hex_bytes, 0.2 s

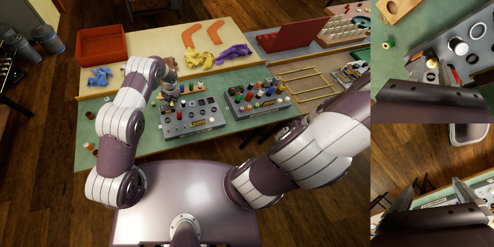R 453 623 256, 1 100 1, -100 1 0, 94. L -77 750 524, -1 100 0, 90 1 -44, 34. Base. Head 0 62. Camera 861, 0 88 47, 100 0 0

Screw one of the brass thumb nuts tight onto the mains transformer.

8008008008008008000008008008008007FE7F6A2D800800800800800
